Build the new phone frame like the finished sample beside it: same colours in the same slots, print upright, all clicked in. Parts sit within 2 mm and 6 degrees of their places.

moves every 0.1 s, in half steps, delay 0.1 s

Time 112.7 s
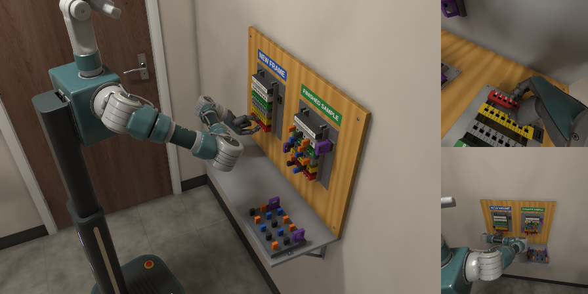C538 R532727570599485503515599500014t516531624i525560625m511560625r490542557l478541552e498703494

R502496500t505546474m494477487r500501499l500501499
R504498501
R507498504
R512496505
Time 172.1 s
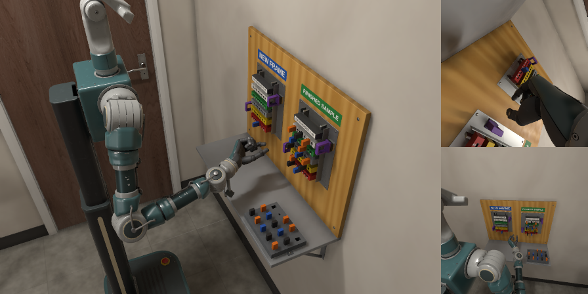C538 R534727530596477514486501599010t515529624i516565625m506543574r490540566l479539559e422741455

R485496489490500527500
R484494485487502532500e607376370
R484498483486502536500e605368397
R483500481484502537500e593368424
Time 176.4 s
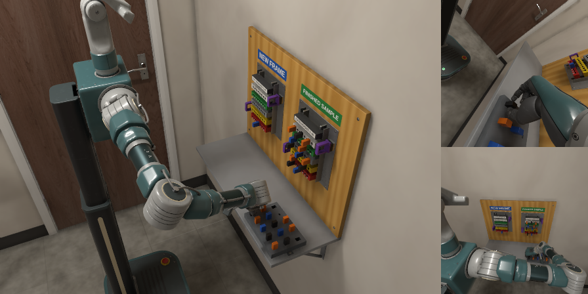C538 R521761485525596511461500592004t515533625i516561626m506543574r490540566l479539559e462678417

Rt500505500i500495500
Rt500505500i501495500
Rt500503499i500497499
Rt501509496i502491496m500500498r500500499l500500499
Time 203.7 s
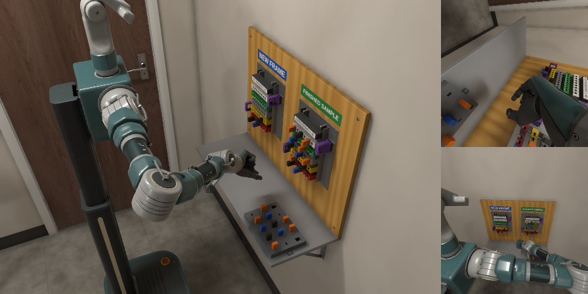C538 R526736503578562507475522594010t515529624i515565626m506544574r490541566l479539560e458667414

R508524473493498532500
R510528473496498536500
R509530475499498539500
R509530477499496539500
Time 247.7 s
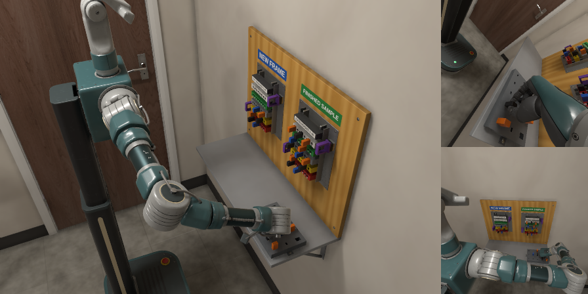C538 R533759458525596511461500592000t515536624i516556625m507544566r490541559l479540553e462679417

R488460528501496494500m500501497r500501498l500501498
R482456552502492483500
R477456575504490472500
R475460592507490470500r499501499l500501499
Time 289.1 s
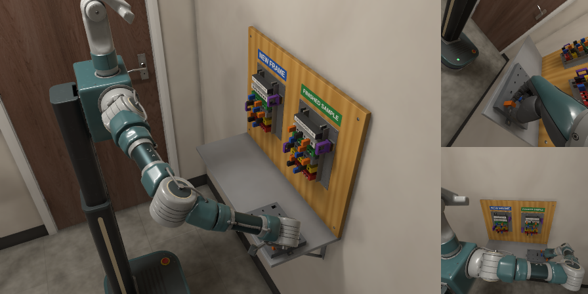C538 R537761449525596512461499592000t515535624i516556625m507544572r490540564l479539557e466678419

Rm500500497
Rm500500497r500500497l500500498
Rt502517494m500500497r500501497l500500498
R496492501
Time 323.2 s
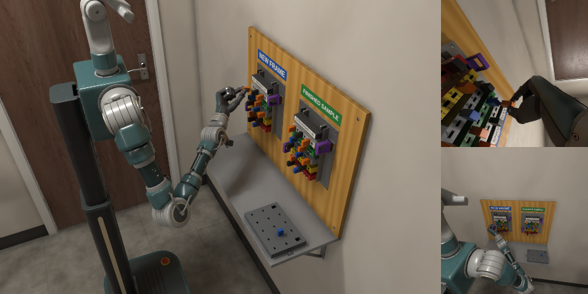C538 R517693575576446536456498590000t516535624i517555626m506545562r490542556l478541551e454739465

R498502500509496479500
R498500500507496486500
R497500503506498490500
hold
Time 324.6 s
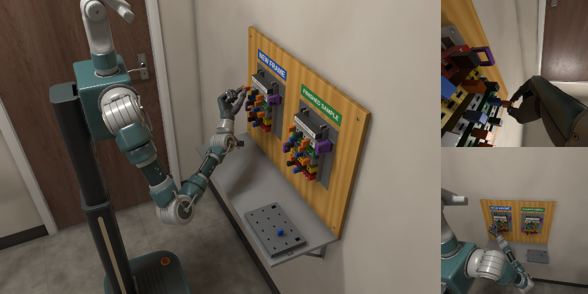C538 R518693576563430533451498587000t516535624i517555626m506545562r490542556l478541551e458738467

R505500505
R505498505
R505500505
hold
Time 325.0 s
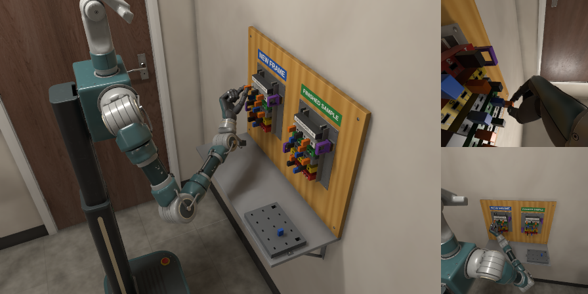C538 R519693576562429533451498587000t515535624i517555626m506545562r490542556l478541551e459738468

R505500503
Rt505517494r500501500l500501500
hold
R498500500
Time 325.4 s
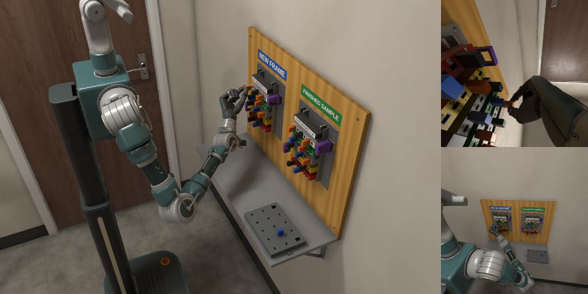C538 R519693576562429533451498587000t515535624i517555626m506545562r490543556l478542551e459738468

R491500498
R489500498
R487498499
R489498498
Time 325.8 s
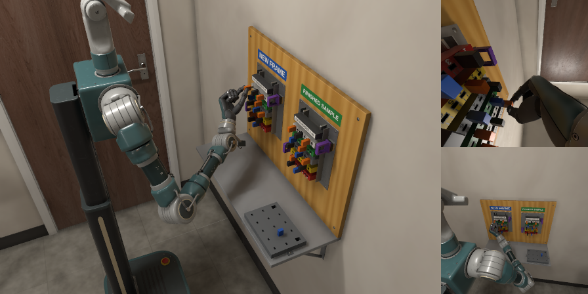C538 R519693576563429533451498587000t517535624i517555626m506545562r490543556l478542551e458738467

hold
hold
hold
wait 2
R499500502500506498500
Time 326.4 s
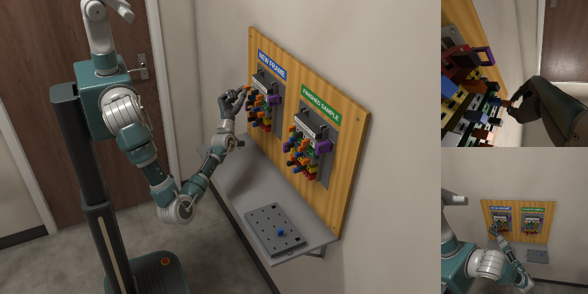C538 R518693576562429533451498587000t517535624i517555626m506545562r490543556l478542551e458738467

R503500503498508499500
R503498505498506499500
R505498505
R505500505
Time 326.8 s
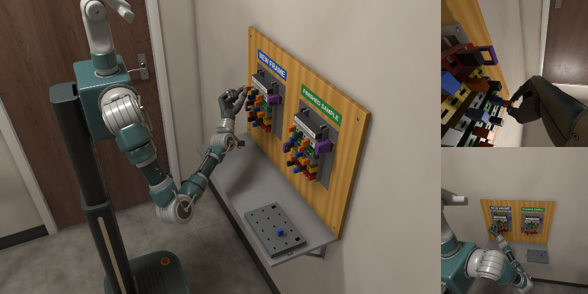C538 R519693576563429532455499589000t517535624i517555626m506545562r490543556l478542551e457739468

R505500505
hold
R499498502
hold
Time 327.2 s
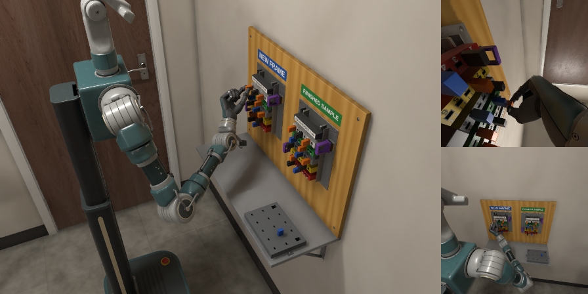C538 R520693577563429531455499589000t517535624i517555626m506545562r490543556l478542551e458739469

hold
R501500504
R505500505
R508498506
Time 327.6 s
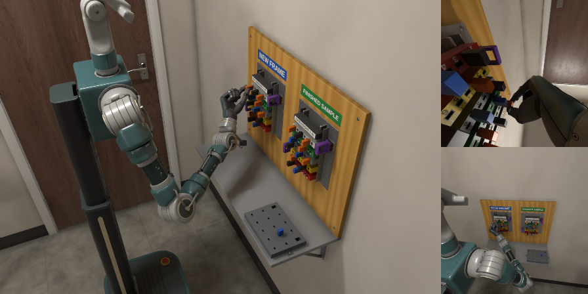C538 R521693577563429532455499589000t517535624i517555626m506545562r490543556l478542551e458739469

R508496506
R512494507
R514494507
R512494507
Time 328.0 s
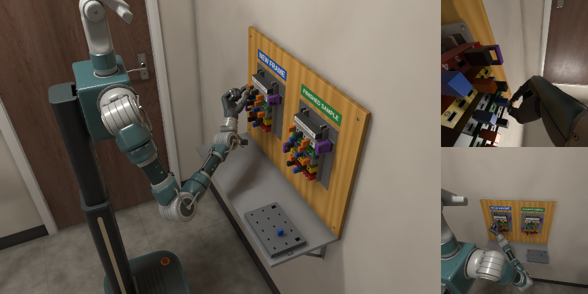C538 R522693577563429532455499589000t516535624i517555626m506545562r490543556l478542551e459738470

hold
R505494503
R498498500
R496498501
R494498499
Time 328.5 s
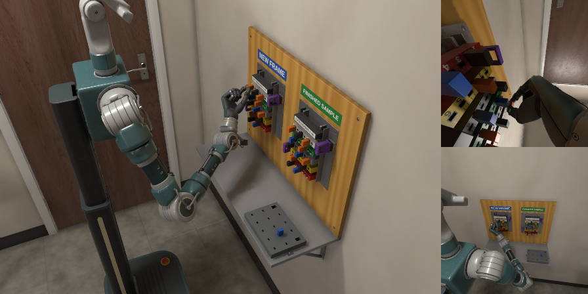C538 R521693577563429532455499589000t516535624i517555625m506545562r490543556l478542551e459738470

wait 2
Rt502518494
hold
R494498499
hold
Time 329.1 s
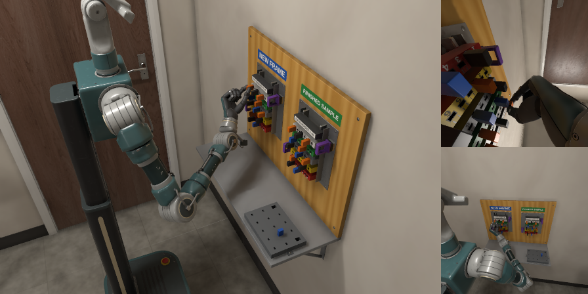C538 R521693577563429532455499589000t517535624i517555626m506545562r490543556l478542551e458739470

hold
Rt501514495i501487495
Rt500505499i500496499
R494498501t500499500i500501500
Rt500499500
Rt500498500i500502500
Rt500498500i500502500
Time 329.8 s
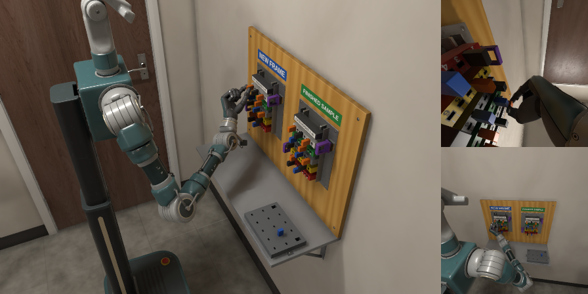C538 R521693577563429532455499589003t517533625i517557626m506545562r490543556l478542551e458739470

Rt499495500i499507500m500500502r500499501l500499501
Rr500500503l500500503
Rt499498500i499505500m500500505r500499504l500499504
Ri499502500m500497506r500497505l501498505
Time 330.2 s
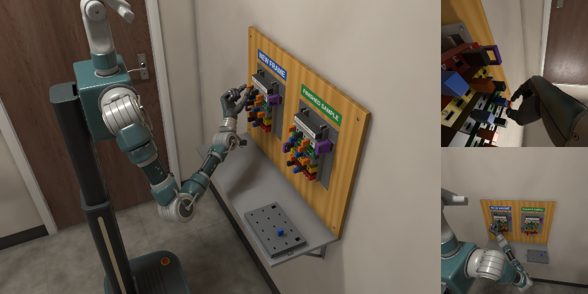C538 R521693577563429531455499589010t516529625i517563626m506545564r490542557l478542552e458739470

Rt499501500m500499507r500498506
Rm500500505
R496500501m500501504r500501503l500500502
R487500497r500500502
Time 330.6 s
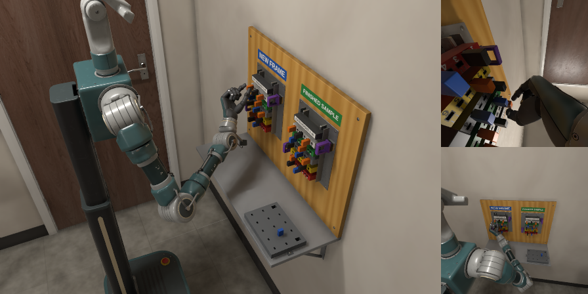C538 R521693577563429531455499589010t516529625i516565626m507543571r490540564l478540557e458739470

R473500492t499498500i499502500m500500502
R455500484t499493500i499507500l501500501
R441498477t500487500i500512500e462506468
R425498471t500484500i500516500l501499501e449504461
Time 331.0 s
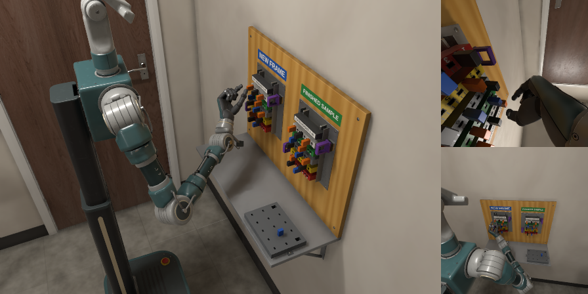C538 R516693575563429532455499589013t515527625i515567626m507543574r490540566l478540559e454739467

R416498467t500482500i500517500e436504458
R418498468t500482499i500518499e435500460
R428498472502500500500t500482499i500518499e444498464
R448498480t500482499i500517498
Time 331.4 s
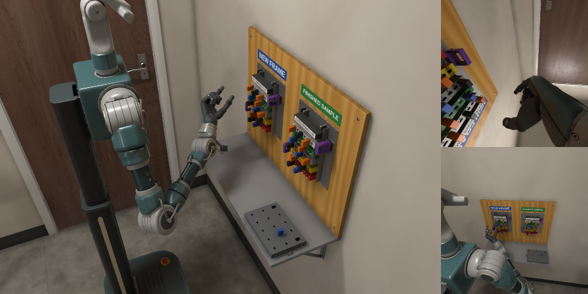C538 R500693568563429532455499589044t515506625i515588626m507543574r490540566l479539560e442740459

R466500488t500487499i500511498
R483500496i500505499
hold
hold
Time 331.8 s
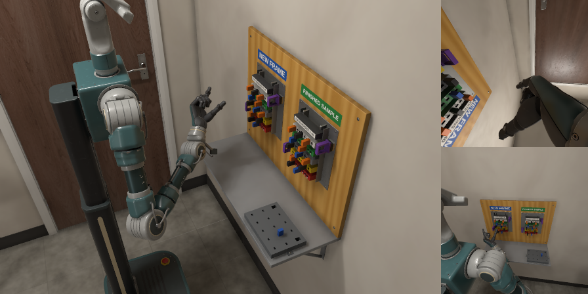C538 R492693565563429531455499589071t515488623i515605624m507543574r490540566l479539560e435740455

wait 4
R499500502
R499502502
R499502502
hold
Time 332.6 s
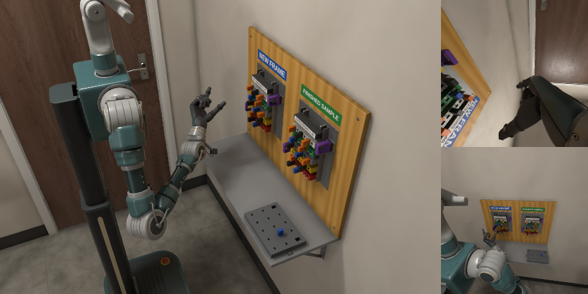C538 R492693565563429531455499589071t515488623i515605624m507543574r490540566l479539560e436740455

hold
hold
hold
hold
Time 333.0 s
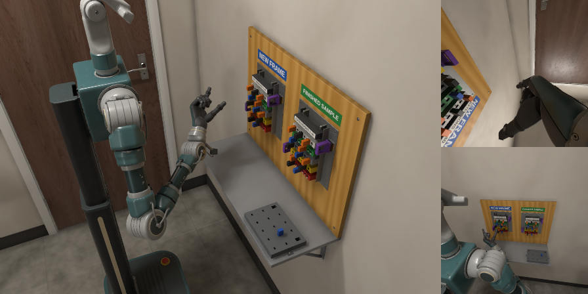C538 R492693565563429531455499589071t515488623i515605624m507543574r490540566l479539560e436740455

hold
hold
hold
hold
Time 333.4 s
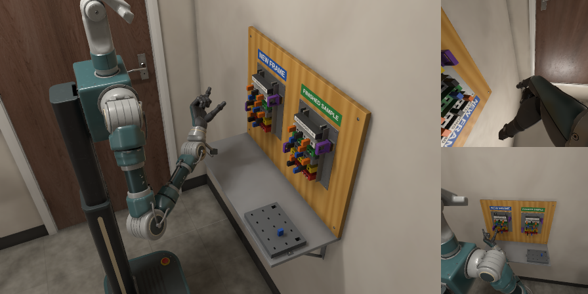C538 R492693565563429531455499589071t515488623i515605624m507543574r490540566l479539560e436740455

done
